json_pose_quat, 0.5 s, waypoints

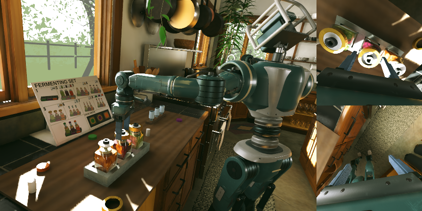R 364 -202 254, 0 0 -100, 0 -100 0, 110. L 114 675 142, -1 0 -100, -80 59 1, 71. Base. Camera -576 888 476, 85 -44 -28, -43 -90 11
{"right": {"position": [0.364, -0.202, 0.254], "rotation": [0.000, -1.000, 0.000, 0.000], "gripper": 0.110}, "left": {"position": [0.114, 0.675, 0.142], "rotation": [0.003, 0.450, -0.893, -0.003], "gripper": 0.071}, "base": [0.000, 0.000, 0.000]}

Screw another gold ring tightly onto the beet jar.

{"left": {"position": [0.115, 0.675, 0.139], "rotation": [0.001, 0.809, -0.588, -0.002]}}
